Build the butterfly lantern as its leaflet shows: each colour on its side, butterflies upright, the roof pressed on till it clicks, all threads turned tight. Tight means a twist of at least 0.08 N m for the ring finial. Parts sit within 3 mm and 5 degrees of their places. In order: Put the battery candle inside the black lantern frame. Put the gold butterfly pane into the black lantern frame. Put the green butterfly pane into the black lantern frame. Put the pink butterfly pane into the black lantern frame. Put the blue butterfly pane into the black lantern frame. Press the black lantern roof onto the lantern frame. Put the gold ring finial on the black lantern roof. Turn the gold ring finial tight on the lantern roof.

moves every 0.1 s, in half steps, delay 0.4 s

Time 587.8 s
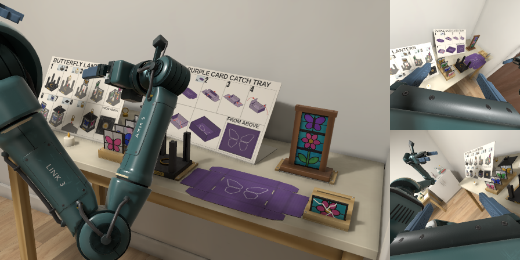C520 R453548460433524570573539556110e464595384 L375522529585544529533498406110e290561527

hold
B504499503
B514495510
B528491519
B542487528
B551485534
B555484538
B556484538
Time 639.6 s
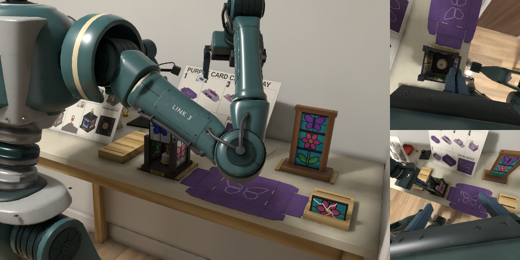C520 R523546481498577564600501503110e522565402 L478592518528595486455500411003e394533556

L500552500
L500536500
L500524500
L500512500
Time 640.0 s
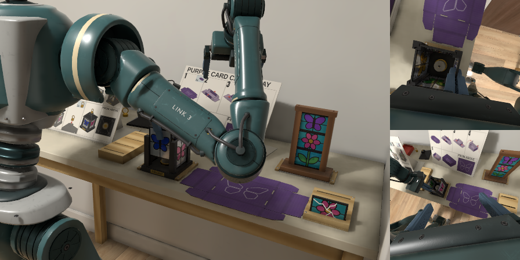C520 R523546481498577564600501503110e522565402 L478607518528595485455499411003e395540555

hold
hold
L500500500
hold
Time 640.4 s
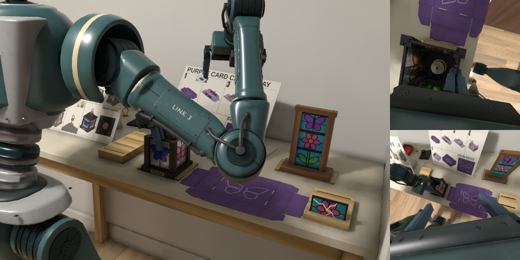C520 R523546481498577564600501503110e522565402 L478614518528595485455500411003e395545554

hold
hold
L500500500500500500521
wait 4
L500486500
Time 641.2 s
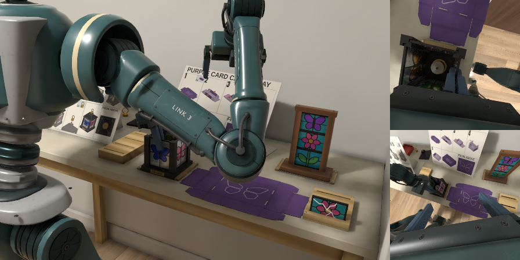C520 R523546481497577564600501503110e522565402 L478614518528595485455499411007e395545554

L500468500
L500446500
L500430500500500500530
L501422498
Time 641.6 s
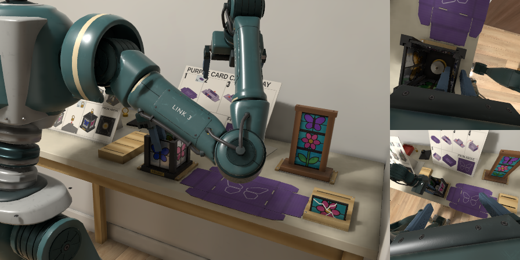C520 R523546481498577564600501503110e522565402 L478614518528595485455500411024e395545554

L500426500
L500442500
L500460500
L500478500
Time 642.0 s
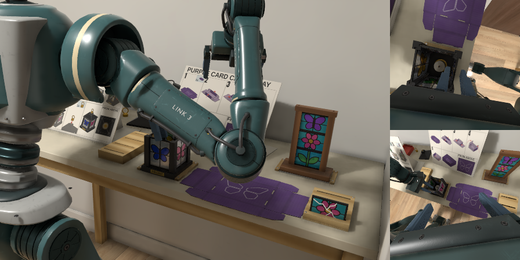C520 R523546481498577564600501503110e522565402 L478603518528595485455500411025e394539555

hold
hold
hold
B500501499
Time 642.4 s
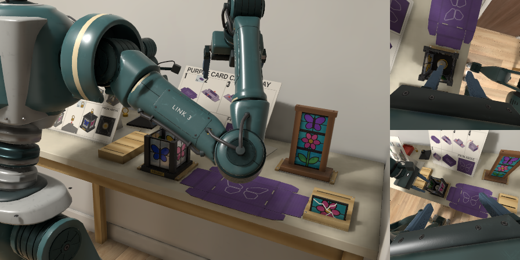C520 R523546481498577564600501503110e522565402 L478590518528595485455500411054e394533556

B500503493
B500506483
B500510472
B500513462
B500517453
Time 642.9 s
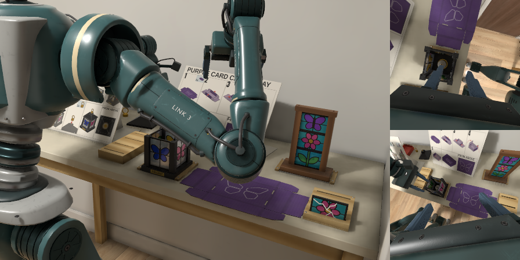C520 R523546480498577564600501503110e522565401 L478589518528595485454500411054e394532556

B501520446
B501522439
B501524433
B501526427
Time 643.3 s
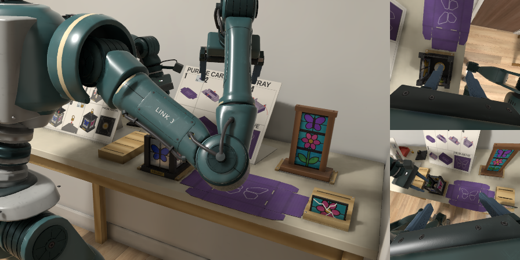C520 R521546471504577564600501494110e514565394 L480589512526595483446500416054e399532558

B501528423
B502529421
B502529421
B502528421
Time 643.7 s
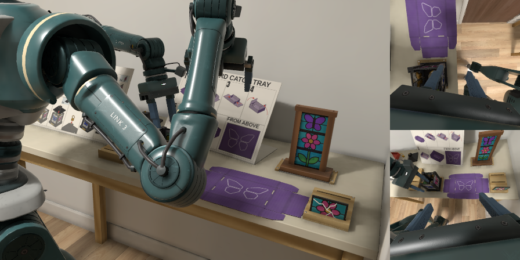C520 R515546453516577562597501475110e494565380 L482589502522595478431500428054e410532562

B501528422
B501527425
B501525429
B501523435
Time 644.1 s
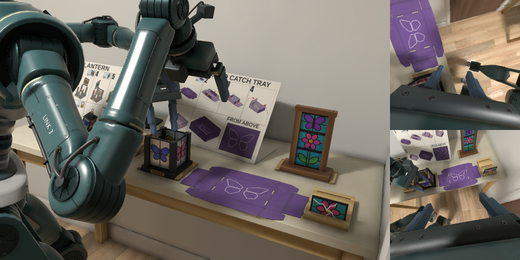C520 R502546434530577557588501452110e465565367 L481589489517595473416500446054e426532564

B501521442
B501519449
B500516457
B500512467
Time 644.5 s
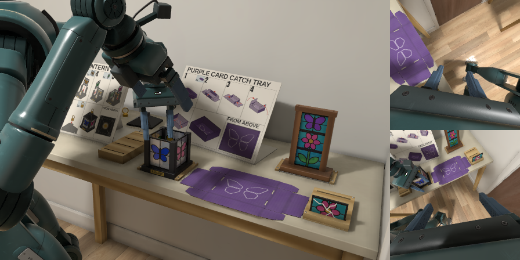C520 R486546418542576548575500434110e434565362 L478589477510595470406500466054e442532562

B500508477
B500504487
hold
hold
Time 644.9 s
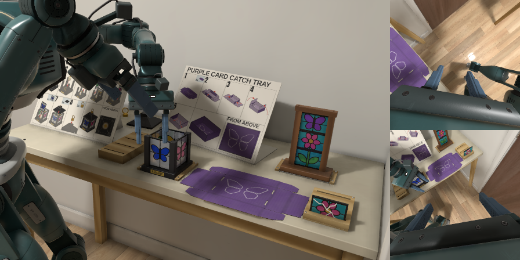C520 R474546411549577542564501423110e412565362 L474589469506595469402500480054e452532559

hold
hold
L501500526500490503500
L503500555501476506500
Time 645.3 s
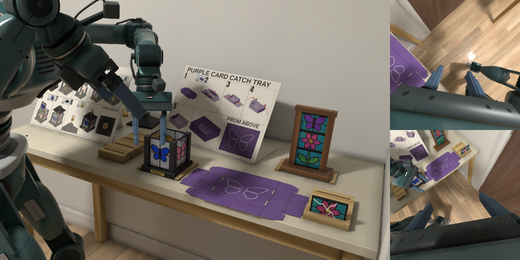C520 R471546409550577540562501421110e406565363 L474589467505595469401500484054e455532557

L504500584502466507500
L505500602501458508500
L505500609503454510500
L504500611503454510500
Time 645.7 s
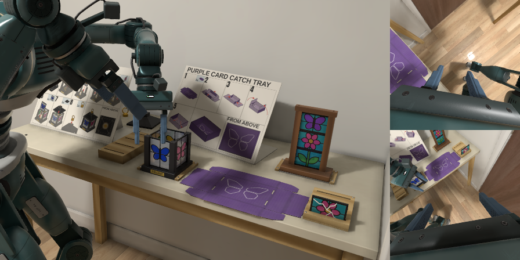C520 R471546409550577540562501421110e406565363 L474589471505595469402498478054e455532559

L504500611503454510500
L505502612503454512500
L504502611503454512500
L504500611503454510500e445490566
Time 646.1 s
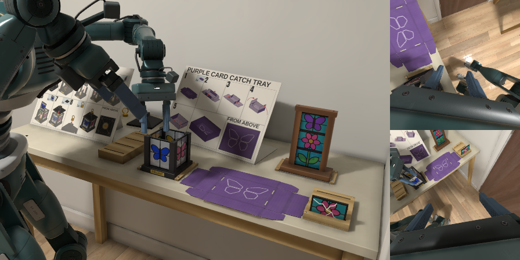C520 R471546409550577540562501421110e406565363 L475589493508596473414493449054e449531577

L504500611503454510500
L504500611503454510500
L504502611504454511500
L502500612504456511500
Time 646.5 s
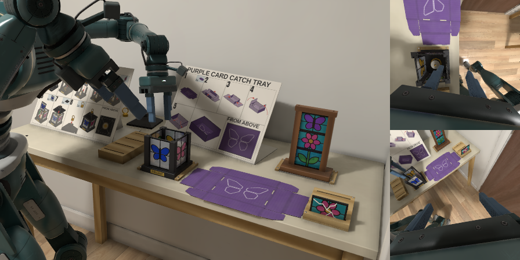C520 R471546409550577540562501421110e406565363 L476590517509597478438488422054e439531594

L504500611503456510500
L504500611503454510500
L502500610503454510500e452494526
L501500611502454511500e456492522
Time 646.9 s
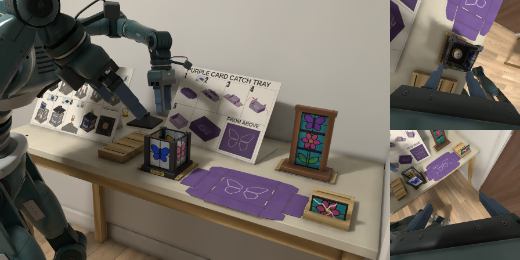C520 R471546409550577540562501421110e406565363 L477590542509598483470486406054e426530607

L501500611503454510500
L499502610504454511500
L492504607503452510500
L482512607504452508500
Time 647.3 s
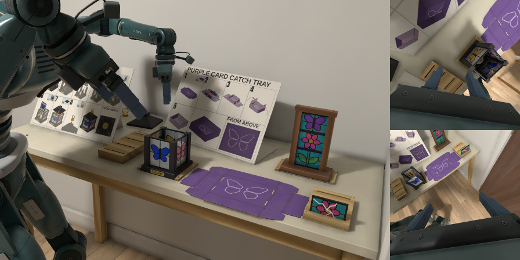C520 R471546409550577540562501421110e406565363 L478589566506599487505487401054e414530615

L472518607505452506500
L464522603505452506500
L456526597505452504500
L450528592505452504500
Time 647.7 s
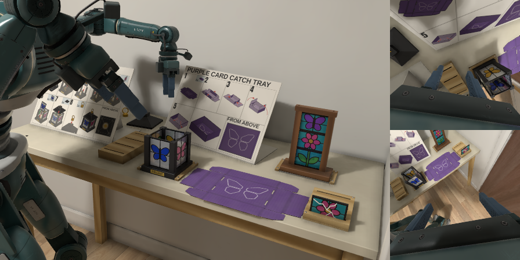C520 R471546409550577540562501421110e406565363 L477590590503599490541490409054e406530618

L444530590506452505500
L445532589508454503500
L446532587506456502500
L449534577505460504500
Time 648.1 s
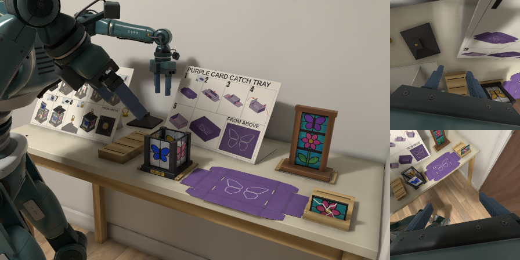C520 R471546409550577540562501421110e406565363 L469595612502600494571495430054e395532621

L468538549503474502500
L487538520503488500500
L498524506
hold
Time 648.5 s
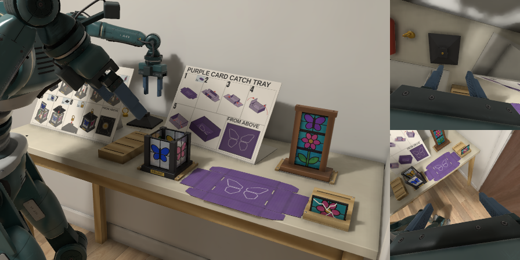C520 R471546409550577540562501421110e406565363 L457602632500600499591499458054e385533623

hold
hold
hold
L492524501500500500496
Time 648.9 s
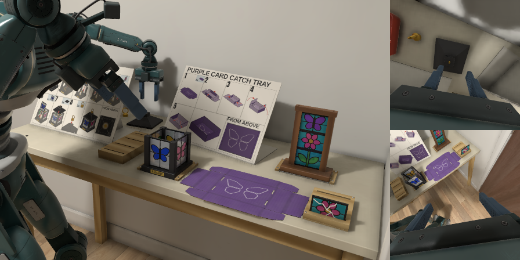C520 R471546409550577540562501421110e406565363 L454609636500600500594500466054e383534623

L484546505499498502500
L480560507e502502501
L482564507500498500500
L491554506
L496544502
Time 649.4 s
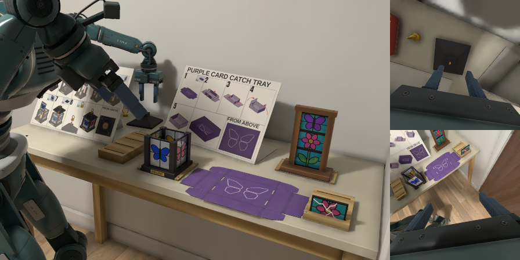C520 R471546409550577540562501421110e406565363 L453612636500600500594500466050e383535623

L500524500
hold
hold
L500498500500500500460
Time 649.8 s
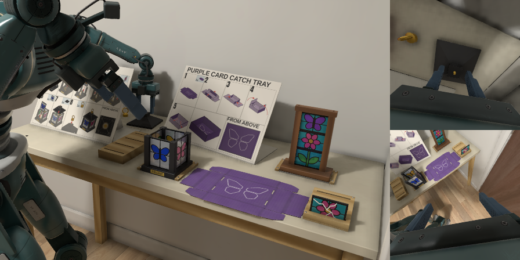C520 R471546409550577540562501421110e406565363 L450625638500600500595500468050e384536623

L500500500500500500460
L500500500500500500460
L500500500500500500461
hold
hold
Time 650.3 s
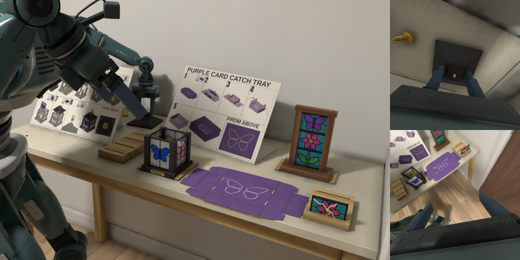C520 R471546409550577540562501421110e406565363 L450626637500600500595500468048e385537623

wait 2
L500474500
L500446500
L500420500500502500500
L500404500
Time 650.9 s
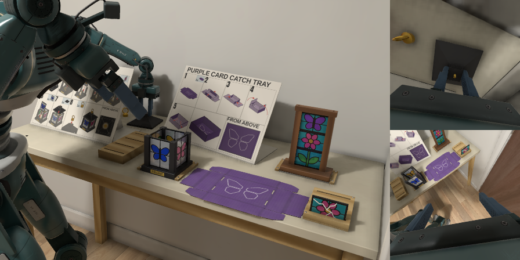C520 R471546409550577540562501421110e406565363 L450626637500600500595500468031e385537623

L500396500
L500394500499502502500
L501394498
L501394498
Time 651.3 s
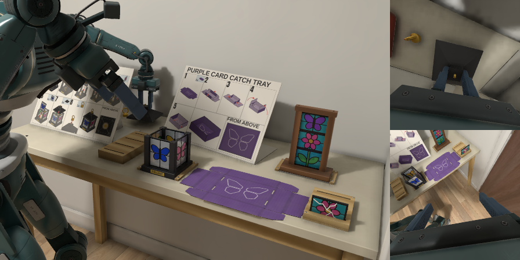C520 R471546409550577540562501421110e406565363 L450616638500600500594500467031e381535623

L500394497500502500500
L501394496
L511398486500502500500
L522406471
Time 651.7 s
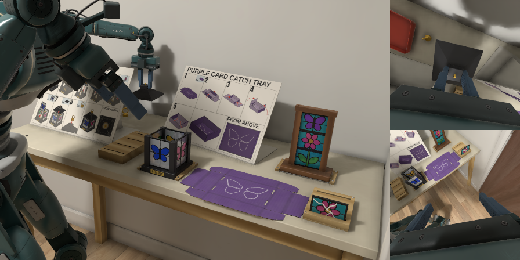C520 R471546409550577540562501421110e406565363 L450593638500600500594500466031e377532623

L539428449499502502500e544474496
L552452432499504502500
L561476420
L564494416500502500500
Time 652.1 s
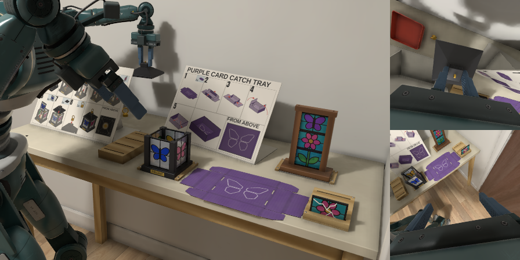C520 R471546409550577540562500421110e406565363 L451570636500600500594500465031e379530623

L565500414
L565500414498502499500
L561498413
L558500411500502500500e562482474
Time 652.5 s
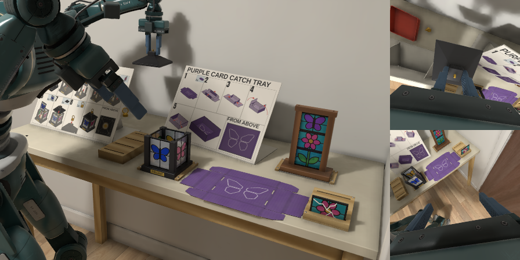C520 R471546409550577540562500421110e406565363 L461558623499600500593501463031e390525622

L547500405501504498500
L534498400
L513498397
L496500396500502500500
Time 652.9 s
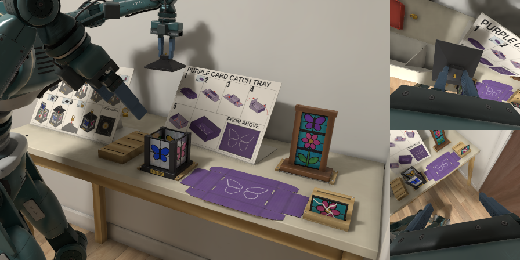C520 R471546409550577540562501421110e406565363 L475558604499600499592500462031e404522618

L480500397
L471498400499502502500
L465498401497502500500
L464500399498502499500e526484479
